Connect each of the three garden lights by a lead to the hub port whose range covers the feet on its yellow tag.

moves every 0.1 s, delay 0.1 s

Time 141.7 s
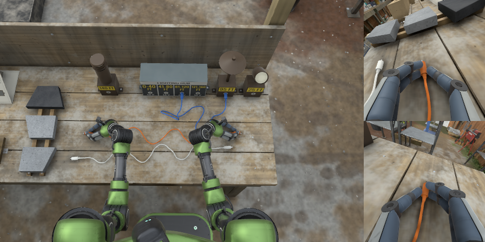C569 R565868380587550502521468408008t500487646i512510647m488514648e540836278 L390868377413550499518533593008t500513646i512490647m488486647e435837275

Rt500502499i500497500m500497499 Li500505500
Rt500510496i500495497m500491497 Lt500501500i500502500
Rt500517492i500491494m500485494 Lt500493497i500504497m500506498
R500499499t500521489i500487492m500480491 L500499499t500486494i500509495m500512496
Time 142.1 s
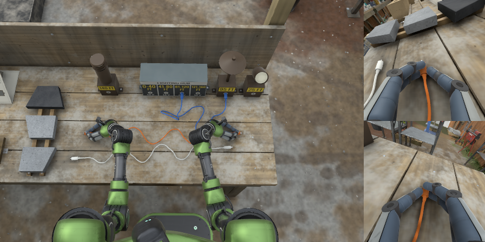C569 R565868380587550502521468408001t500491645i512503645m488514647e540836278 L390868377413550499518533593006t500513645i512494646m488486646e435837275

R499491500500499500500t500518491m500479491 L501490499500502500500t500480490i500513492m500517493
R496482500500496500500i500493497m500478491 L502480500500504500500t500484492i500510495m500518493
R490472503501490500500t500510496i500498500m500482493 L505471503500511500500t500492497i500503499m500515495
R482469504501482500500t500504499i500503502m500486495 L507469505500518500500t500498500i500498502m500511496
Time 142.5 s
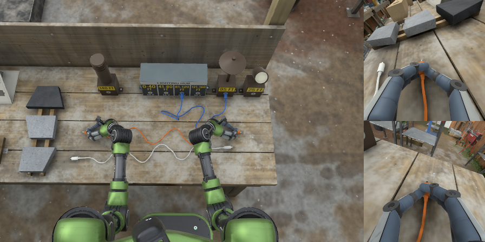C569 R564864380587550506525468409000t500492644i512500643m488515648e540837277 L390863378413550504523533592000t500508643i512500642m488485647e435838274

R476473507500476500500i500502501 L510474507500525500500
R471480508500471500500 L512480510500529500500
R469488510500469500500t500506498 L514488511500531500500t500495498m500511496
R468493510500469500500 L514493512500532500500
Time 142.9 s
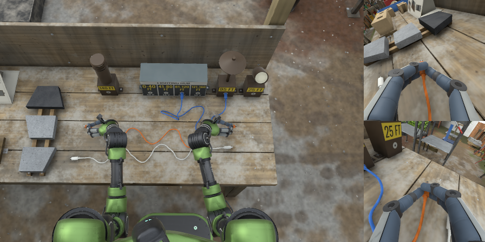C569 R555856384580550533552468421000t500491645i512502644m488514648e542838270 L394856382419550530550533580001t500510644i512499644m488486647e435839266

R468497511500469500500t500508497i500499500 L514496512501532500500
R468499511500469500500t500510496i500498499m500485494 L513499512501532500500
R468501512501468500500t500512494i500496498m500483493 L513501513501532500500
R469503512500468500500t500510495i500498498m500484493 L513502514500532500500
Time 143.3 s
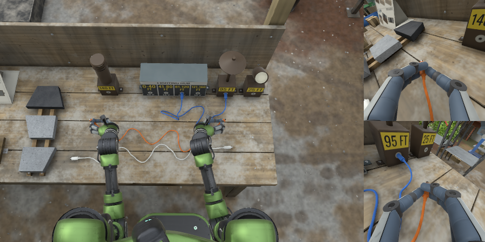C569 R543856388563550559577467445000t500491645i512501643m488514648e543839264 L399856387436550558576533556001t500510644i512499644m488486647e434839261

R469503514500468500500t500511495i500497499m500483493 L513502516500532500500
R469504516500468500500t500513494i500496498m500481492 L513503519500533500500
R470505520500468500500t500515493i500495498m500479491 L513504522501533500500i500501499
R470505524500469501500t500517492i500493497m500478490 L512504525501532499500t500494498m500512496
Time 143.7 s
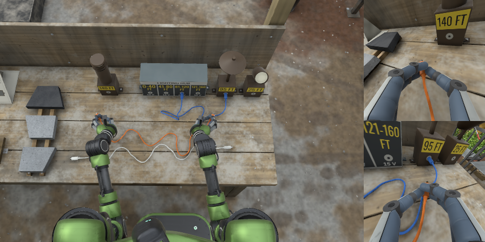C569 R532858394537550578592467478000t500491644i512500643m488514647e544839263 L404857394462550578591533523000t500510644i512499644m488486647e432839265

R473504529500470501500 L512504530500530499500t500491497i500503499m500513495
R475504533500472501500t500514493i500496498m500479491 L510504534500528500500t500495498i500500501m500511496
R481504536501477500500t500515492i500495497m500478490 L509504537500524500500
R486503536501483500500t500514494i500496498m500479491 L506503537500518500500i500499500
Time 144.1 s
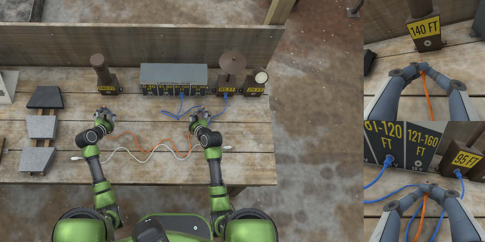C569 R522859406510550586594467509000t500492644i512499643m488514647e543837274 L408859405490550586594533492000t500510644i512499644m488486647e427836278

R492503531500489500500t500512495i500498499m500480492 L504502532500512500500t500494498i500501499
R496501524500493500500t500506498i500502501m500485494 L502501524500507500500m500511496
R499500513t500505498i500503501m500486494 L502500513
hold
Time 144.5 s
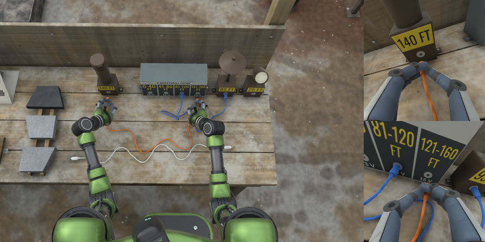C569 R520860415501550587593467518000t500491645i512500643m488514648e543835284 L409860415500550587593532481000t500510645i512499644m488486647e423832289

Ri500501500
L500499499
hold
R500500501t500509496i500499499m500485494 L500500500t500492497i500502499m500513495
R500499505499501500500t500512495i500497499m500483493 L500500504t500489495i500504498m500515494
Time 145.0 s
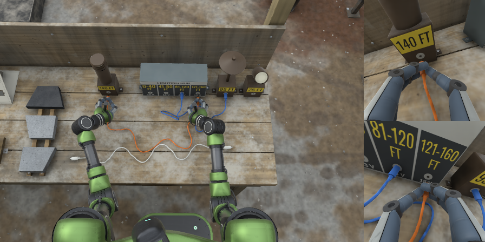C569 R520860415500550587593467519000t500490645i512501644m488514647e543835284 L410860415500550587593532481000t500510645i512499644m488486647e423832289

R500498509i500496499 L499499507
R501498510i500497499 L500499509i500504498
R501500508 L500499508m500516494
R501499507 L501499506
